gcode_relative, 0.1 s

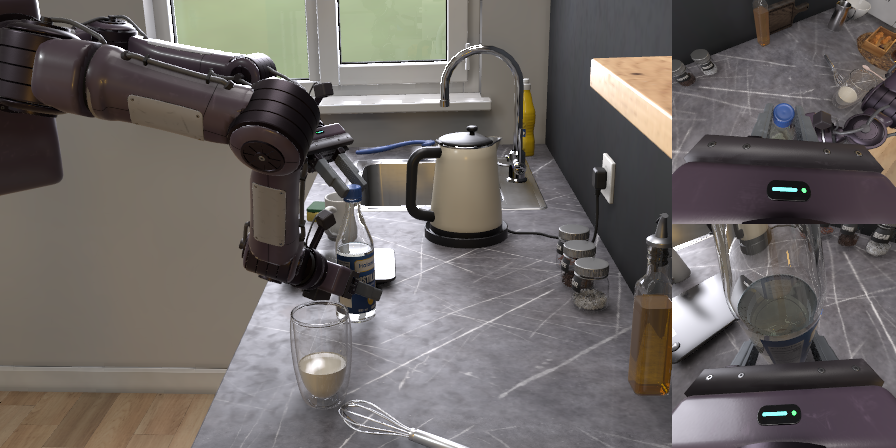R 571 -227 50, 85 7 -53, 8 -100 1, 65. L 563 -225 236, 5 -80 -59, -100 -6 0, 30. Camera -281 -1250 621, 59 74 -32, 78 -63 -4

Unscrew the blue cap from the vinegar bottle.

T1 G91 G1 X-0.3 Y0.3 Z0.0 A0.1 B-0.1 C0.0 S55.3
T2 G91 G1 X-0.2 Y-0.5 Z0.5 A0.1 B0.2 C4.9 S0.1
